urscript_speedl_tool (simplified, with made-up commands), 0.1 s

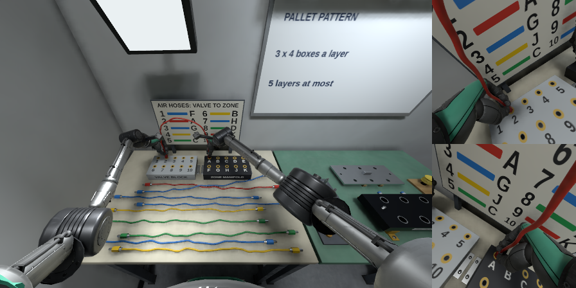R -34 533 552, -20 98 -2, -8 0 100, 4, tips 15 33 124, 24 50 126, 7 53 125, -10 41 61, -22 40 55. L -271 532 547, 19 98 0, -8 1 -100, 0, tips 15 -42 123, 23 -52 125, 6 -60 126, -10 -43 56, -22 -42 51. Base. Head 0 40. Camera 616, 0 65 76, 100 0 0

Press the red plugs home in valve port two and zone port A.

right: speedl(in_tool([-0.008, 0.007, 0.028, 0.00, 0.00, 0.00]), a=5)
right: rq_move(255)
right: set_thumb([0.000, 0.000, 0.000])
right: set_index([0.000, 0.000, 0.000])
right: set_middle([0.000, 0.000, 0.000])
right: set_ring([0.000, 0.000, 0.000])
right: set_little([0.000, 0.000, 0.000])
left: speedl(in_tool([-0.003, 0.009, 0.029, 0.00, 0.00, 0.00]), a=5)
left: rq_move(255)
left: set_thumb([0.000, 0.000, 0.000])
left: set_index([0.000, 0.000, 0.000])
left: set_middle([0.000, 0.000, 0.000])
left: set_ring([0.000, 0.000, 0.000])
left: set_little([0.000, 0.000, 0.000])
set_base([0.000, 0.000, 0.00])
set_head([0.00, 0.00])
